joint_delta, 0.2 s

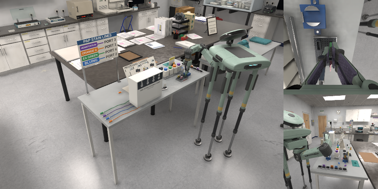R joints -8 110 -67 122 120 -98 17, 318 345 974, -1 -1 -100, -87 -49 1, 5. Torso joints 599. Base. Camera -1585 1237 2023, 82 -16 -55, -20 -98 -1

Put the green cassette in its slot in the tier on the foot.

R497499496498498501500495 B500500500
